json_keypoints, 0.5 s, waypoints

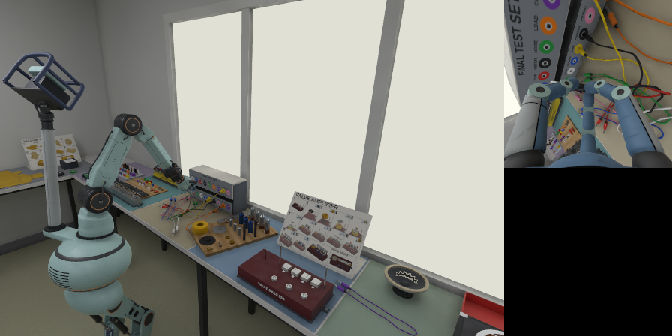R 521 -166 165, 67 -7 -74, -67 37 -65, 10, tips 0 -24 147, 7 -1 143, -6 5 143. Base. Camera -872 -1080 857, 89 33 -31, 35 -94 2
{"arm": {"points": [440.4, -157.0, 253.0, 531.1, -171.5, 174.4, 511.0, -160.5, 154.8], "thumb": [0.0, -24.3, 146.7], "index": [7.2, -1.3, 143.2], "middle": [-6.1, 4.6, 143.4]}, "base": [0.0, 0.0, 0.000]}

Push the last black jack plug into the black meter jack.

{"arm": {"points": [519.9, -135.4, 247.6, 611.3, -138.3, 169.3, 598.6, -129.3, 156.7], "thumb": [0.0, -24.4, 146.8], "index": [-3.7, -1.5, 137.1], "middle": [1.5, 2.3, 139.8]}, "base": [-0.1, -0.2, 0.000]}
